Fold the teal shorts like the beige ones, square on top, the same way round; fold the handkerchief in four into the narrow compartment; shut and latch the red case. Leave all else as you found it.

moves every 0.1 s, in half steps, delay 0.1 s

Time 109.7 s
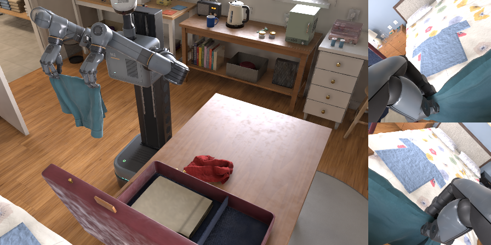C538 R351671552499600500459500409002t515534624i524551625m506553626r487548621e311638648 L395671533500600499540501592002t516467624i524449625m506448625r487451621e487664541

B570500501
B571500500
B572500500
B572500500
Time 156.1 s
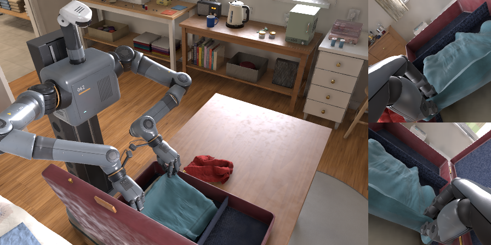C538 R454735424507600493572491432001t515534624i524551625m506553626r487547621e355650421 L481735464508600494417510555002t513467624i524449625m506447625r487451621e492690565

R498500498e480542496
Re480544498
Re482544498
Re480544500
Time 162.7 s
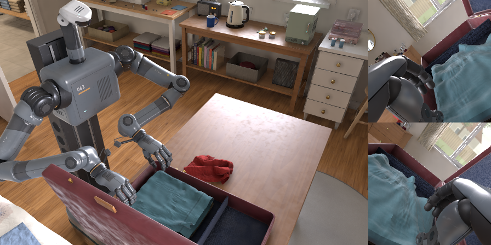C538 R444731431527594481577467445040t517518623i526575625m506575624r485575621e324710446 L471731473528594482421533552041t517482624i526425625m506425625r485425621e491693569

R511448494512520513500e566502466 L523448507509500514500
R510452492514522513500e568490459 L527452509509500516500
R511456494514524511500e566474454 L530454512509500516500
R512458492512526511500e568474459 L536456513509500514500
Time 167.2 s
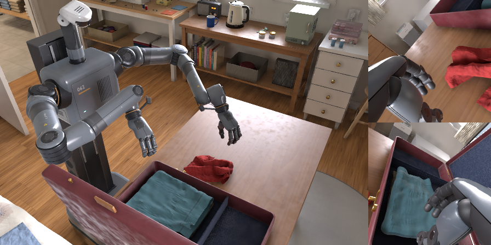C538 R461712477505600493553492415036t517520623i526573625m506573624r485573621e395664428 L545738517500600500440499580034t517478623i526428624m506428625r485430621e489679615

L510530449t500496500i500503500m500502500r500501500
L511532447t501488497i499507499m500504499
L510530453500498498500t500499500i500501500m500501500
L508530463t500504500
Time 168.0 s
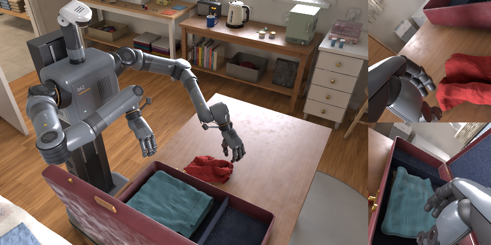C538 R461713477505600493553492415036t517520623i526573625m506573624r485573621e395664428 L549750502500600501437499578029t517476624i526431624m506431625r485430621e492690599

L500524502
L500522500
L498520500
L498520500
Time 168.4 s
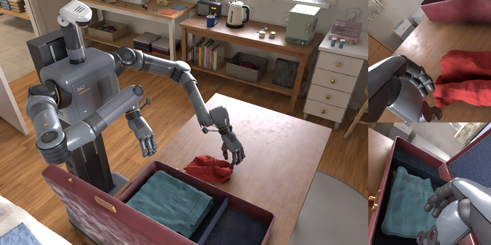C538 R461713477505600493553492415036t517520623i526573625m506573624r485573621e395664428 L549755501500600500437499578029t517476624i526431624m506431625r485430621e491693598

L500518500
L502512500
L500508500
hold
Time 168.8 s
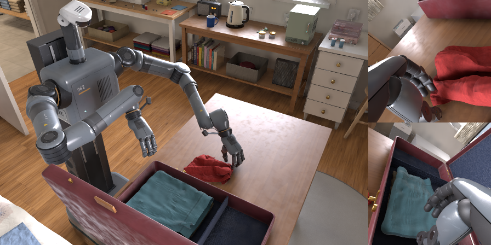C538 R461713477505600493553492415036t517520623i526573625m506573624r485573621e395664428 L549759501500600500437500578029t517476624i526431624m506431625r485430621e490694598

hold
hold
L500502498t500493500i500504500m500505500r500504500
L499504496
Lt500493499i500504500m500505500r500504500
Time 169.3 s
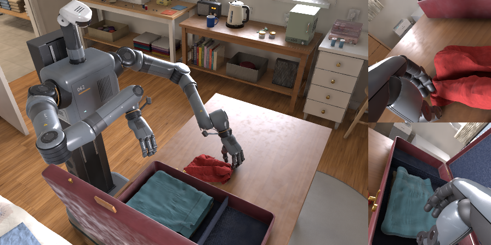C538 R461713477505600493553492415036t517520623i526573625m506573624r485573621e395664428 L549759501500600500437500578021t517472624i525433624m506434625r486433621e490694597

Lt500494499i500504500m500505500r500504500
Lt500495500i500504500m500505500r500504500
Li500504500m500505500r500504500
Lt500497500i500504500m500505500r500504500
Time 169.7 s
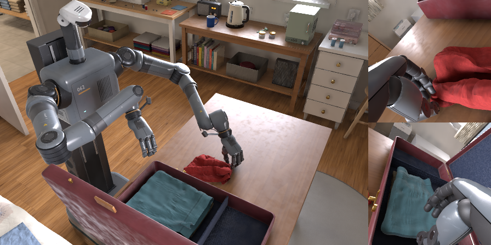C538 R461713477505600493553492415036t517520623i526573625m506573624r485573621e395664428 L549759501500600500437500578011t517466624i525438624m506440625r486438621e490694597

Lt500495500i500504500m500505500r500504500
Lt500495500i500505500m500505500r500505500
Lt500495500i500505500m500505500r500505500
Lt500495500i500505500m500505500r500505500
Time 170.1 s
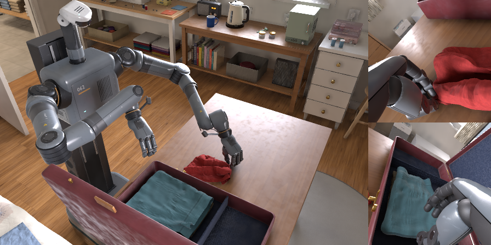C538 R461713477505600493553492415036t517520623i526573625m506573624r485573621e395664428 L548759501500600500437500578000t517461624i524442625m506446625r487444621e490694597

Lt500495500i499505500m500506500r500505500
Lt500494500i499506500r500505500
Lt501494499i499507499m500504499r500505500
Lr500504500
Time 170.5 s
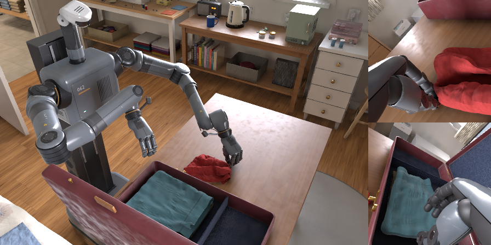C538 R461712477505600493553492415036t517520623i526573625m506573624r485573621e395664428 L548759501500600500437500578000t516459625i524446626m506450626r487450621e490694597

Lt502482494i499510496m500506497
Lt504471488i499515493m500510495
Lt506463481i498519490m500512493
Lm500512493
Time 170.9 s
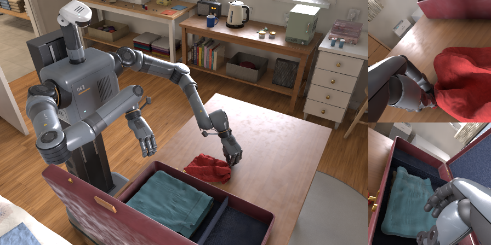C538 R461712477505600493553492415036t517520623i526573625m506573624r485573621e395664428 L548759501500600500437500578000t515454624i524449625m506451626r487452621e490694597

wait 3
L502496502
L504488503
L505478503t506468483
L505472503
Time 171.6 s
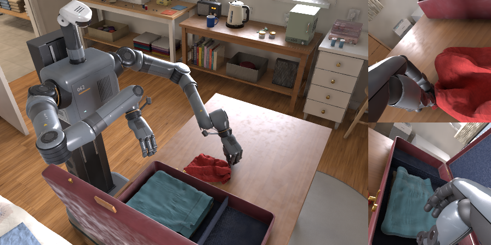C538 R461713477505600493553492415036t517520623i526573625m506573624r485573621e395664428 L549757501500600500437499578000t515453623i524448625m506451626r487452621e490693598

L507474506
L509478508500498500500
L512484513
L513486515500496500500t501503500i500501500m500498499r500496500
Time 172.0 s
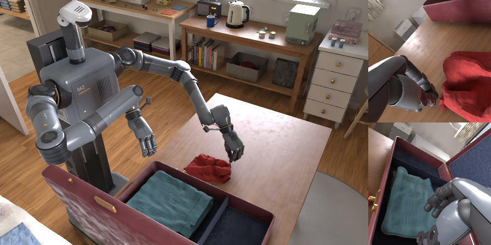C538 R461713477505600493553492415036t517520623i526573625m506573624r485573621e395664428 L551752503500600500437500577000t515454623i524448625m506451626r487452621e491691599

L515488517t501504500
L514490521500496500500t501503500
L518492524500496500500t501498499i500503498m500501499r500499500e502484511
L519494526500496500500t502490496i499507497m500503498
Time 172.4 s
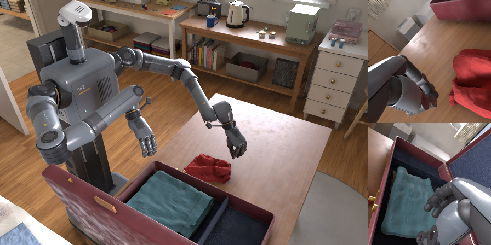C538 R461713477505600493553492415036t517520623i526573625m506573624r485573621e395664428 L554750507500600500434500575000t516458624i524448625m506449625r487448621e491689601

L516494522t502491497i500505498m500502499
L511498516502498500500t501495498i500503499
L506498509t501498499i500502499m500501500
Lt501498499
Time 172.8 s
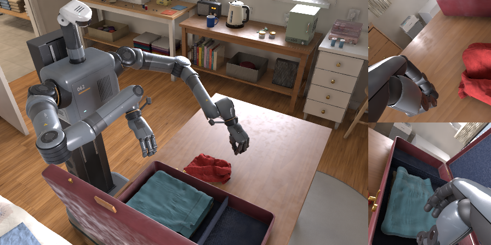C538 R461713477505600493553492415036t517520623i526573625m506573624r485573621e395664428 L557749511500600501433499574000t516457623i524448625m506449624r487449621e491687603

hold
hold
hold
L500500498496506499500i500501500m500500499
L498500498493512496500t500504500i500494501m500493501r499493501
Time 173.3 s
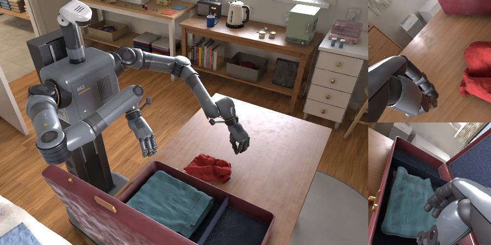C538 R461713477505600493553492415036t517520623i526573625m506573624r485573621e395664428 L557749511500600500434500575000t516458623i524448625m506449624r487449621e491687603

L497500495491518496500t500518501i502480502m500481502r499485501
L495500493487524495500t500526501i502479501m500479502r498476501
L496500491485526493500t500522500i502481499m500481499r498482499
L494500489487526493500r499489499
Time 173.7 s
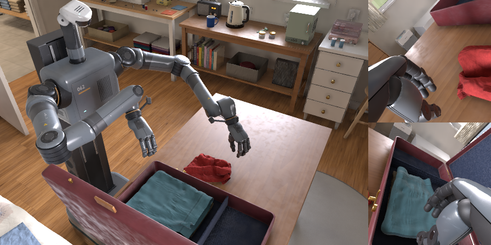C538 R461713477505600493553492415036t517520623i526573625m506573624r485573621e395664428 L557749509503600492446508583031t516477624i526429626m506430626r485429622e491687605

L494500489487526495500r500495499
L492500488487526495500
L492502490487526495500t501500500
L490502488487528495500
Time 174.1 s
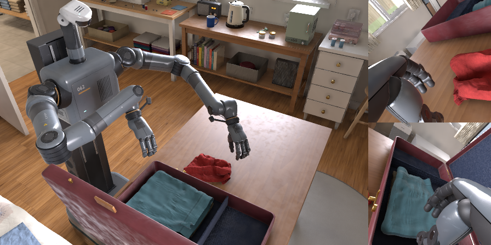C538 R461713477505600493553492415036t517520623i526573625m506573624r485573621e395664428 L555749506504598480466520592047t516485623i526422625m506422625r485422621e490687605

L490500488487528495500i500501500
L491500486487526495500
L491502486485526495500
L489502485485528495500
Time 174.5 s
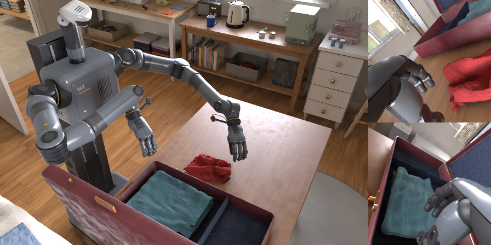C538 R461713477505600493553492415036t517520623i526573625m506573624r485573621e395664428 L553749503503595470483530594046t517485623i526422625m506422625r485422621e490690603

L487502485485526495500
L485504485484524497500
L483510484484524501500
L483514484484524501500
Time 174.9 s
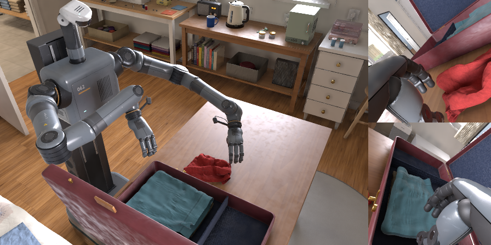C538 R461713477505600493553492415036t517520623i526573625m506573624r485573621e395664428 L550750499498590457504543590046t517485623i526422625m506422625r485422621e488698596

L486516487485518501500
L493516494492510500500
L496516499496504499500
L498516500498502500500
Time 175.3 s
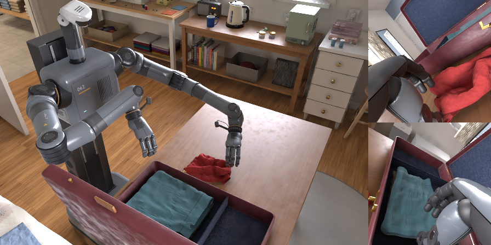C538 R461713477505600493553492415036t517520623i526573625m506573624r485573621e395664428 L548753497493587451512549586046t517485623i526422625m506422625r485422621e488701591

L500514500
L500510498
hold
hold
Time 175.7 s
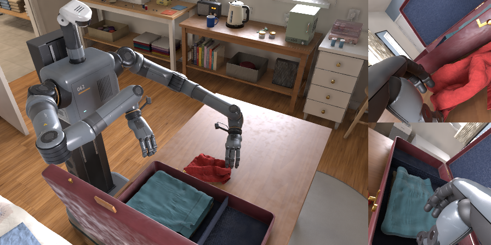C538 R461712477505600493553492415036t517520623i526573625m506573624r485573621e395664428 L548755497493587451512550586044t517483623i526422625m506422625r485422621e487702589

L503506505
L506506511t500502501
L509504516t500504501
L512504521
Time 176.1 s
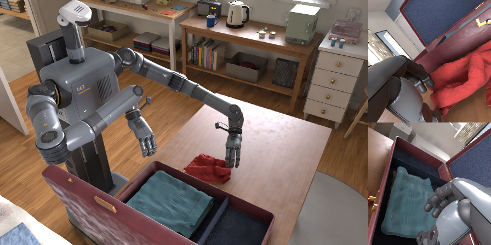C538 R461713477505600493553492415036t517520623i526573625m506573624r485573621e395664428 L548755498493587451512550586042t517481623i526422625m506422625r485422621e487702589

L514504523t499506500
L513504525t499507500
L513504527t499508500
L513506525
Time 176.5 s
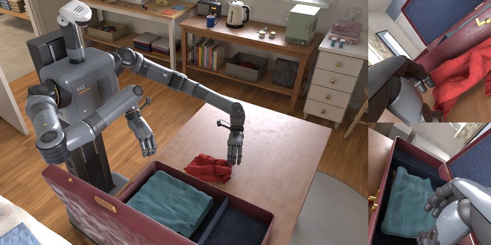C538 R461713477505600493553492415036t517520623i526573625m506573624r485573621e395664428 L551755503493587450512550586044t517483623i526422625m506422625r485422621e488701590

L513506525t499507500
L513506525
L515506526
L514506523t499507501
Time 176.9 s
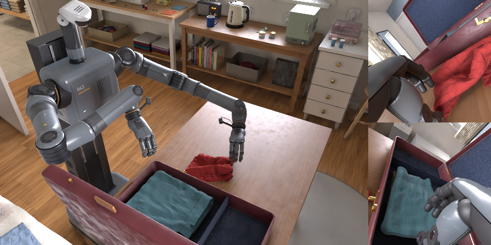C538 R461712477505600493553492415036t517520623i526573625m506573624r485573621e395664428 L554755508493587450512550586045t517484623i526422625m506422625r485422621e488700589

L514506523
L513506525
L513508525t499508500
L514508523
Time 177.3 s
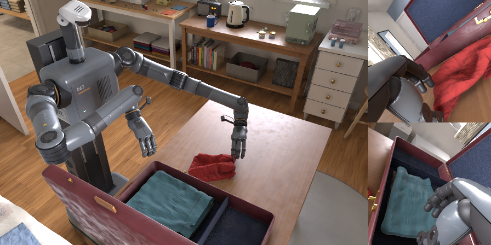C538 R461712477505600493553492415036t517520623i526573625m506573624r485573621e395664428 L557754513493587450512550586045t517484624i526422625m506422625r485422621e489699588

L511508518
L505508513
L504508509t498508500
hold
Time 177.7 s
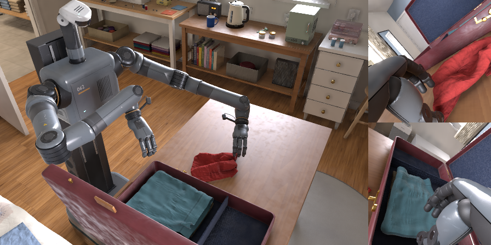C538 R461712477505600493553492415036t517520623i526573625m506573624r485573621e395664428 L559754515493587450512550586045t517484624i526422625m506422625r485422621e490698587

hold
hold
L497508505502502500500t499508500
L494508511502504500500
L490508518502508500500
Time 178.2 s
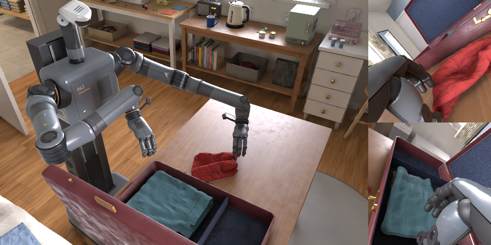C538 R461712477505600493553492415036t517520623i526573625m506573624r485573621e395664428 L558754516493587451514549586046t516484623i526422625m506422625r485422621e490698588

L487508522504510501500e505492507
L487508524504510501500
L487508524504510501500t501508500
L485508524504512501500
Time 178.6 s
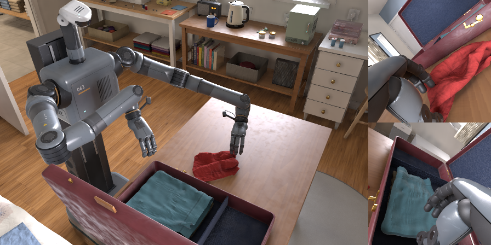C538 R461712477505600493553492415036t517520623i526573625m506573624r485573621e395664428 L555754520489588454520547586046t515485623i526422625m506422625r485422621e491696590

L485508524504512499500
L487508524504510499500t502507501
L487508524504510501500t502506501
L485508524504510501500
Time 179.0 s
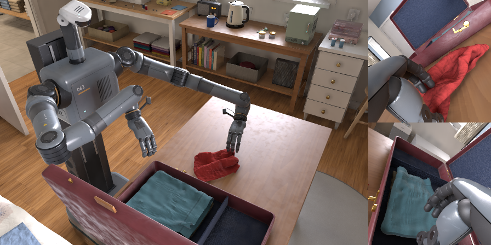C538 R461712477505600493553492415036t517520623i526573625m506573624r485573621e395664428 L553755525487589457528545585047t516486624i526422625m506422625r485422621e490696591

L485508522502510500500
L485508524502512500500t502505500
L485508524504512501500
L485508524504510501500
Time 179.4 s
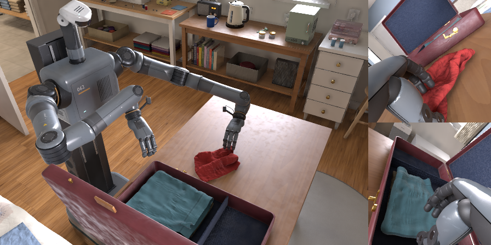C538 R461712477505600493553492415036t517520623i526573625m506573624r485573621e395664428 L550755529484590460535543583047t517486624i526422625m506422625r485422621e490696593

L485506524504510501500
L485506524504510501500t501505500
L485506522504510501500
L488506518502508500500t500504500
